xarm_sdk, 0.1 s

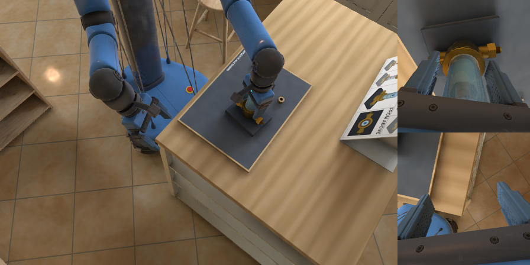R 502 -283 150, 43 30 -85, 57 -82 0, 94. L 584 13 92, 0 0 -100, -97 25 0, 68. Base. Camera 838 -433 956, -30 27 -92, 62 78 2
right.set_servo_cartesian([501.5, -283.3, 150.5, 179.9, -31.3, 35.0])
right.set_gripper_position(850)
left.set_servo_cartesian([583.9, 13.1, 92.4, 179.9, -0.2, -104.3])
left.set_gripper_position(612)
base.move(0.0, 0.0, 0.0)

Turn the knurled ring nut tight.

right.set_servo_cartesian([501.4, -283.4, 150.5, 179.9, -31.3, 35.0])
left.set_servo_cartesian([583.5, 13.8, 92.1, 179.9, -0.2, -104.3])
left.set_gripper_position(486)
base.move(0.0, -0.1, 0.0)
